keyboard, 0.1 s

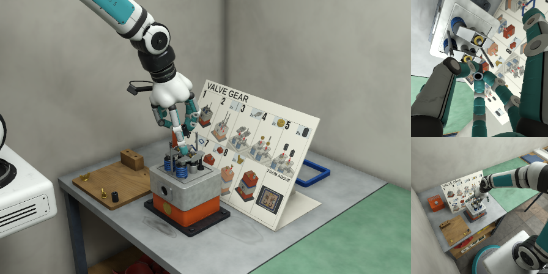R -61 504 1155, 25 94 23, 91 -31 27, 12, tips 0 -15 147, 89 -29 145, 7 11 147, -9 12 147, -89 -29 145. Base. Camera 755, -1 42 91, 100 1 0

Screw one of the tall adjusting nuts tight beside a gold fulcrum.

> d6 f10 s2 k4 j4 x12
